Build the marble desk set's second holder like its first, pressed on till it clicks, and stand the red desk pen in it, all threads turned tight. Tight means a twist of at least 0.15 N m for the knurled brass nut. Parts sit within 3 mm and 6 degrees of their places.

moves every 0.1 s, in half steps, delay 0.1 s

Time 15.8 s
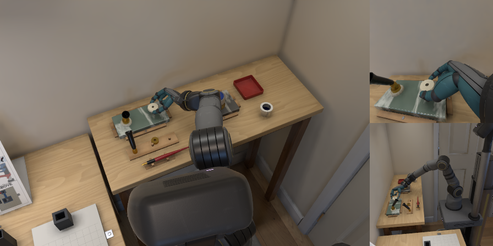C553 R469721437421558480474499597021t513516605i513562606m505537557e511657354

R502526501
R500526500
R500522500
R500516500
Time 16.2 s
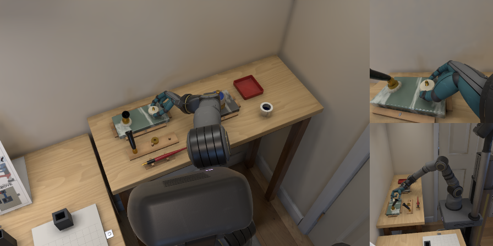C553 R469726437421558480474499597021t513516605i513562606m505537557e510658356

R500512500
hold
hold
hold
Rt499502500i500498500
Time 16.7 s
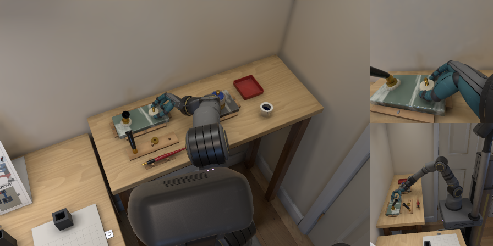C553 R470727437421558480474499597021t514516605i513562606m505537557e509659357

Rt499500500i499500500
Rt500499500i500501500
R499502502t500498500i500502500
Rt500497500i500503500e491502499
R499502502498500499500t500496500i500504500
Rt499492500i500509500m500500502
Rt498492499i499510499m500500503
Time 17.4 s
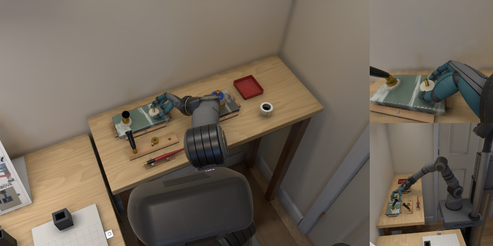C553 R469727437421558480474499597025t515513605i513564606m505537557e508659357

Rt498492499i499509499m500500504
Rt497495499
R502500501i499503500m500500502
R502498501t497498500i499501500
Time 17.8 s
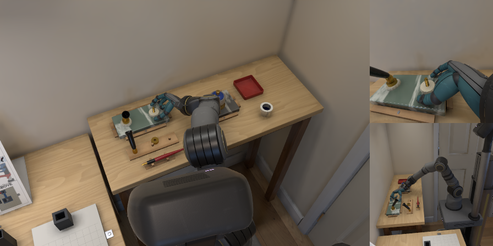C553 R469727437421558479474499597036t514506604i513573605m505537561e508659357

R506490502504496493500t498503500i499497500
R511480505511490483500t499508500i500492500m500500499
R508472498517482473500m500500497
R495470485521478468500t500501500i500499500m500500501
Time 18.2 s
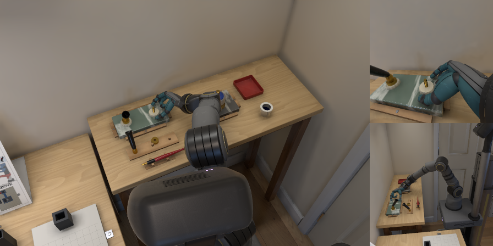C553 R471726437425563479471498596030t512510604i512569605m505537561e509659356

R482474472523476465500
R475476460523476465500i500503500m500500502
R476480452521476464500
R478482445521476464500
